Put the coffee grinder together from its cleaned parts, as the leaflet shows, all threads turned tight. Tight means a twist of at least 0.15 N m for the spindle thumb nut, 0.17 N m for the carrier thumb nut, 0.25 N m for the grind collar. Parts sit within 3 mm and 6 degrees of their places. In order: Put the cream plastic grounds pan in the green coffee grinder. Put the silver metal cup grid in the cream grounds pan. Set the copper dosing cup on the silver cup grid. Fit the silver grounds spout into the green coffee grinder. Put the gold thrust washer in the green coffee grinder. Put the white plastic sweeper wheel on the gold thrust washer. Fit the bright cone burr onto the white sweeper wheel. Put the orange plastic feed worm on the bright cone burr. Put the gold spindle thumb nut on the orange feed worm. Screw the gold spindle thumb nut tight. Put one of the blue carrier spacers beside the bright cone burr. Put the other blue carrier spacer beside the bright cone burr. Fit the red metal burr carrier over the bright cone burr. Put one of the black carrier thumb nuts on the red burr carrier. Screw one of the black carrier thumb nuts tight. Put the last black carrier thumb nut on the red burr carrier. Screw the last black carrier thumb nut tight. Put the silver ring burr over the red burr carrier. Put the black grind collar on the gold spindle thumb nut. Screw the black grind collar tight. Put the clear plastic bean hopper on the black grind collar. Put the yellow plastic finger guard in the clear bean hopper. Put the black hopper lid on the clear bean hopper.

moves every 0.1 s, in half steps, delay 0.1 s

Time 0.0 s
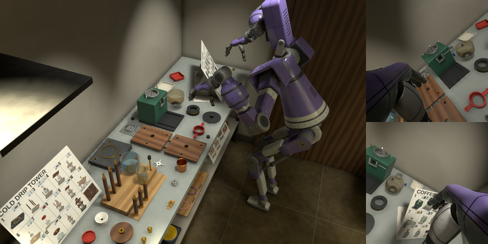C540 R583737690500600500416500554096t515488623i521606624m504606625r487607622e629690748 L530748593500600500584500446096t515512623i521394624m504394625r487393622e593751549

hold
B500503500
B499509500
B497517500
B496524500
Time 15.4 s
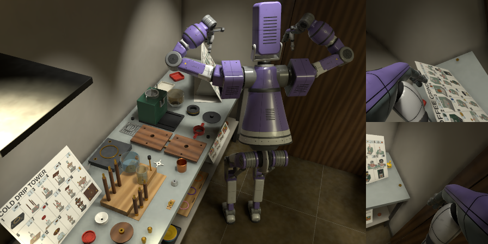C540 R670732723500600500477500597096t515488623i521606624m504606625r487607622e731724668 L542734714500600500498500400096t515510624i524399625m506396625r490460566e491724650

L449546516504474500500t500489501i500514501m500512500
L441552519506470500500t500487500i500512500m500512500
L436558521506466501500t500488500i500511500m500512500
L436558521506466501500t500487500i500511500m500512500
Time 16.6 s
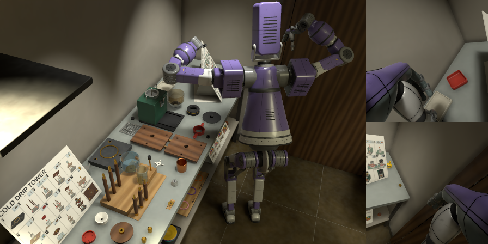C540 R670732723500600500477500597096t515488623i521606624m504606625r487607622e731724668 L503769727493599508564511424023t515472624i524434626m506434625r490460566e488735637

L438556523504466506500t500495499i499504499m500505499r500500499
L438558523504464506500t500498500i500500499m500501500r500501500
L438558523504464506500i500499500
L440560521504466506500r500500501e507510534
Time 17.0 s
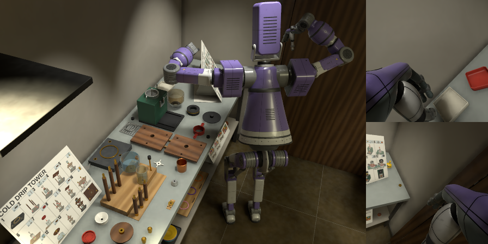C540 R670732723500600500477500597096t515488623i521606624m504606625r487607622e731724668 L489782732487599509581515444019t515471624i524436625m506436625r490460566e489738642

L446568521504470506500
L453574518502476504500
L473582512502484504500
L491584507
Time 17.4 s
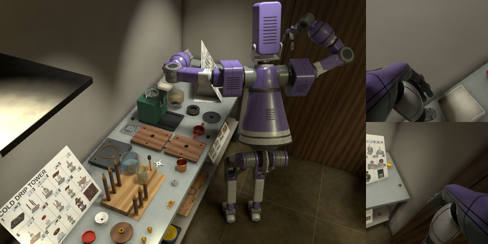C540 R670732723500600500477500597096t515488623i521606624m504606625r488607622e731724668 L479800736482598508590519460021t515471624i524435626m506436625r490460567e491742649

L500566502
L502546502
L502522502
L500508500
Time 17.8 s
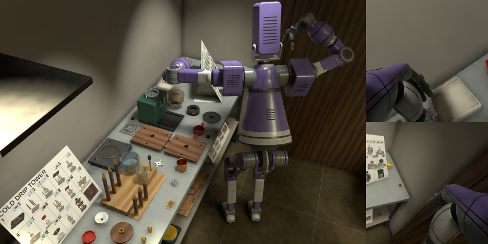C540 R670732723500600500477500597096t515488623i521606624m504606625r488607622e731724668 L479809736482598508590520460021t515471624i524435626m506436625r490460567e492746651

L500500500
hold
L502502502500500502500
L511514509503500510500
L519528516507502515500
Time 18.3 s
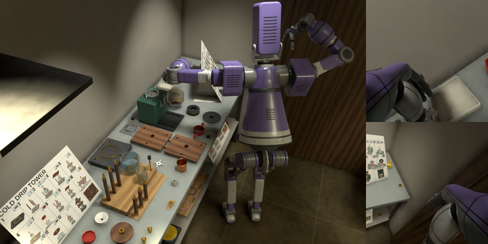C540 R670732723500600500477500597096t515488623i521606624m504606625r488607622e731724668 L479809736481598509589521461021t515471624i524435626m506436625r490460567e492747653

L519542514507502515500
L513550511505500510500e514520525
L508556505502500504500
L502556502t500497500i500503500m500503500
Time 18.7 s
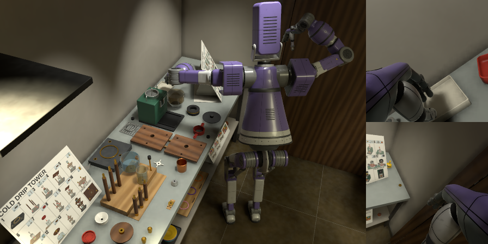C540 R670732723500600500477500597096t515488623i521606624m504606625r488607622e731724668 L483820740472595513587531461021t515471624i524435626m506436625r490460567e495752658

L500548498t500495500i500506500m500505500
L500536500t500495500
L500520500t500495500i500506500m500505500
Lt500496500i500506500m500505500
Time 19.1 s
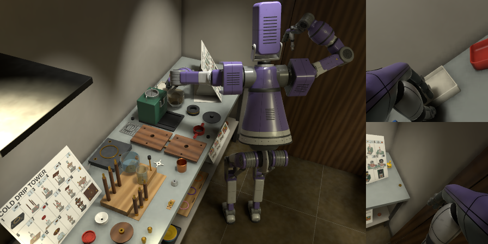C540 R670732723500600500477500597096t515488623i521606624m504606625r487607622e731724668 L483828740472595513587531461010t515465624i524440626m506440625r490460567e497755659

Li500506500m500505500
Lt500497501i500506500m500505500
Lt500497501i500505500m500505500
Lt500498499i499503499m500502499r500500499
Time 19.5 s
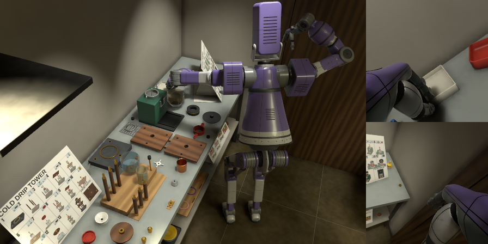C540 R670732723500600500477500597096t515488623i521606624m504606625r488607622e731724668 L483828740472595513587531461001t515461625i524446627m506446626r490460567e497755659

Lt501491496i498506497m500504497r500500497
Lt502484493i497509495m500507495
Lt502482493r500500497
Lt502480493i498509496m499508497r500500497
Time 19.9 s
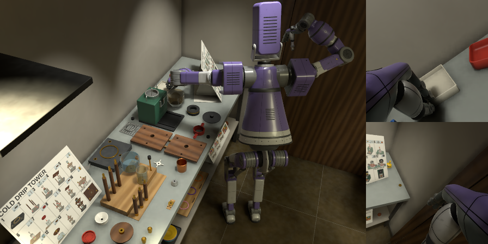C540 R670732723500600500477500597096t515488623i521606624m504606625r488607622e731724668 L483828740472595513587531461000t515461624i523448626m506447625r490460564e497756659

L500500498t502482493i498510496m499509496r500500497
L498484498i498511496r500500497
L496464496498500498500r500500497
L489438491498500494500
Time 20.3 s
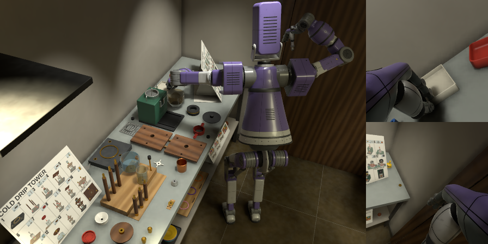C540 R670732723500600500477500597096t515488623i521606624m504606625r487607622e731724668 L482826739472595513587531461000t515459624i524447626m506446625r490460560e496754658

L485418485495500490500m499510495r500499497
L487406483495502486500e477450464
L493398485495502488500
L511400491495504492500r500499499
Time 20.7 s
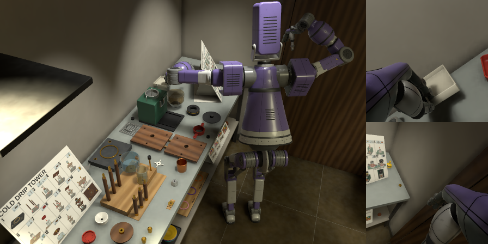C540 R669732723500600500477500597096t515488623i521606624m504606625r488607622e731724668 L480805736480598510589522459000t515460624i524447626m506446625r490459557e491744650

L528404498498506496500
L541406505500508500500
L545408506500508502500t503483493r500499499
L549408508500508504500
